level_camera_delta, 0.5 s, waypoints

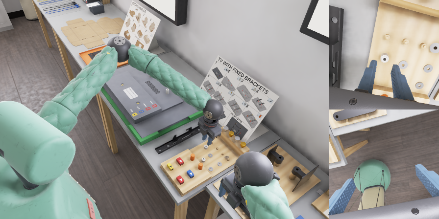R 211 730 333, 0 100 0, 54 0 -84, 110. L 206 957 778, 0 100 0, 55 0 -84, 27. Camera 1019, 0 69 72, 100 0 0

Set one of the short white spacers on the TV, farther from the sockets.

R500500500500500500500 L501543499500501500500
